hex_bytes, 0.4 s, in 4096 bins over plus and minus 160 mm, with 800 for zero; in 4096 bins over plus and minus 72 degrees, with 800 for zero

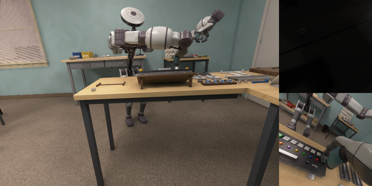R 288 156 1003, -1 100 4, 11 -4 99, 0, tips 36 61 146, 34 70 155, 8 73 155. L 599 -50 1310, 0 100 1, 100 0 -2, 4, tips 25 -41 134, 26 -75 135, 9 -54 93. Base. Camera 969, -2 31 95, 100 5 0

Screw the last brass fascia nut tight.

7FD7F380380D7E0AB5FFF80180C7F67FA7E27FC7FF7E97F8800800800800800800F85800800800800800800800800800800800800
